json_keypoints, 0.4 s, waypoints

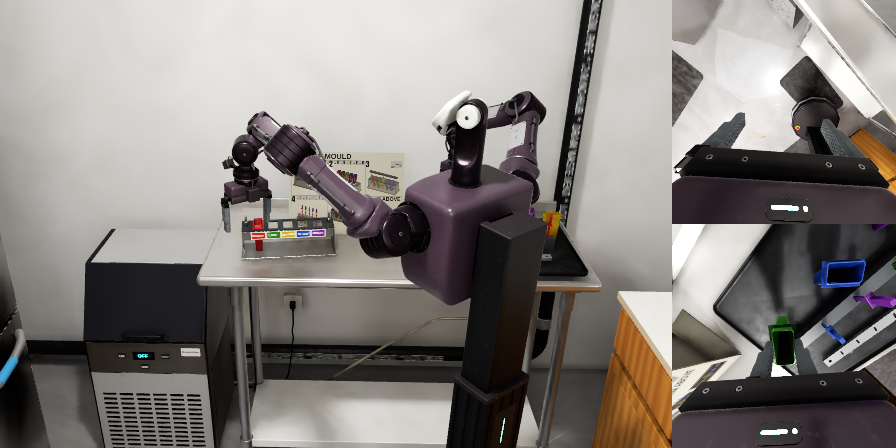R 468 -469 165, 0 0 -100, -98 -21 0, 29. L 453 357 296, 2 2 -100, -1 -100 -2, 110. Base. Camera -1025 1147 1067, 73 -54 -42, -59 -81 0
{"right": {"points": [467.2, -468.6, 284.8, 491.5, -463.7, 164.9, 443.8, -473.8, 164.7]}, "left": {"points": [450.3, 354.5, 416.1, 452.1, 292.5, 294.5, 453.7, 422.5, 297.8]}, "base": [0.0, 0.0, 0.000]}

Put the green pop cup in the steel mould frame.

{"right": {"points": [482.0, -458.0, 375.8, 491.5, -454.1, 255.8, 473.3, -462.9, 255.8]}, "left": {"points": [450.5, 354.7, 416.0, 451.7, 292.9, 294.3, 453.8, 422.8, 297.8]}, "base": [0.2, 0.3, -0.001]}
